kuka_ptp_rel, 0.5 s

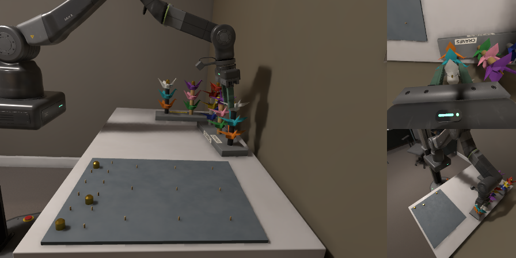R joints 3 65 40 3 62 -13, 806 -95 184, 20 3 -98, -16 99 0, 35. Torso joints 529. Base. Camera 598 -1026 381, 9 95 -31, 99 -7 7

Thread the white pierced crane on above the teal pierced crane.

PTP_REL {A1 0.01, A2 0.38, A3 -0.04, A4 0.03, A5 -0.27, A6 -0.04}
GRIP(48.0)
